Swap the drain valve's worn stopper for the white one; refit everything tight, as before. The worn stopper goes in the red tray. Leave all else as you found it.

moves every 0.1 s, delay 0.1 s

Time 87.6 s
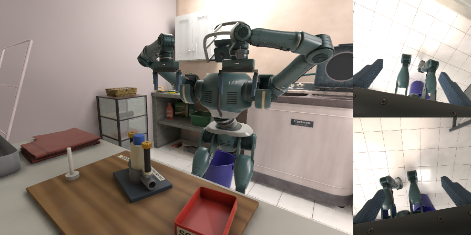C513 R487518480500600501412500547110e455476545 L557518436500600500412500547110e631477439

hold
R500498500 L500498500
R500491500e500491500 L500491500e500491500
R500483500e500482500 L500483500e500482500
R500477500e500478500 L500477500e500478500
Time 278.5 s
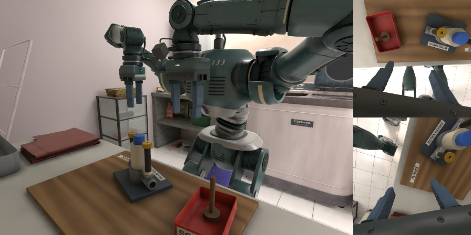C513 R463525415500600500485500401070e432457481 L505522366500600500441500580070e571477332

done
